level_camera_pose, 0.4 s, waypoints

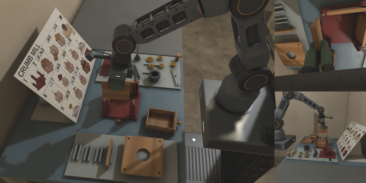R -67 589 522, -18 98 -9, 5 10 99, 7. Base. Camera 782, 1 77 64, 100 -2 0
R483647380482598491505510599007 B500500500

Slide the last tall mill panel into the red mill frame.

R485656383481598492511510599000
